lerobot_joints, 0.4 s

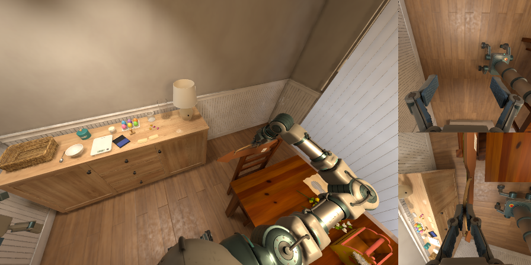R joints 101 91 -78 115 91 -92 -65, 401 -474 489, 35 0 -94, -94 1 -35, 5. L joints -19 88 44 108 96 -113 18, 333 513 478, 0 1 -100, 0 -100 -1, 96. Torso joints 488. Base. Head -20 45. Camera 61 -28 1044, 66 -24 -71, -34 -94 0
{"right_j1.pos": 100.9, "right_j2.pos": 90.8, "right_j3.pos": -77.8, "right_j4.pos": 114.9, "right_j5.pos": 91.1, "right_j6.pos": -92.0, "right_j7.pos": -65.4, "right_grip.pos": 6, "left_j1.pos": -19.4, "left_j2.pos": 88.4, "left_j3.pos": 43.5, "left_j4.pos": 108.2, "left_j5.pos": 95.9, "left_j6.pos": -112.9, "left_j7.pos": 18.5, "left_grip.pos": 100, "t1.pos": 488.2, "forward.pos": 0.0, "left.pos": 0.0, "turn_left.pos": 0.0, "pan.pos": -20.1, "tilt.pos": 45.0}

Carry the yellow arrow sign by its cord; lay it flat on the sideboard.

{"right_j1.pos": 101.0, "right_j2.pos": 90.8, "right_j3.pos": -77.7, "right_j4.pos": 115.0, "right_j5.pos": 91.1, "right_j6.pos": -92.2, "right_j7.pos": -65.3, "right_grip.pos": 0, "left_j1.pos": -19.4, "left_j2.pos": 88.3, "left_j3.pos": 43.6, "left_j4.pos": 108.2, "left_j5.pos": 95.9, "left_j6.pos": -113.0, "left_j7.pos": 18.5, "left_grip.pos": 100, "t1.pos": 488.3, "forward.pos": 129.8, "left.pos": -3.5, "turn_left.pos": 0.1, "pan.pos": -20.1, "tilt.pos": 45.0}
